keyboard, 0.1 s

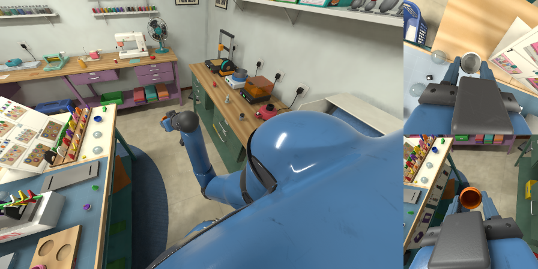R -163 442 471, -52 58 62, 77 0 64, 49. L -905 587 -368, -40 88 -26, -54 0 84, 48. Base. Head -40 49. Camera 1520, 0 75 66, 100 0 0

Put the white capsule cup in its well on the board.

R> r2 x2 L> r2 x1
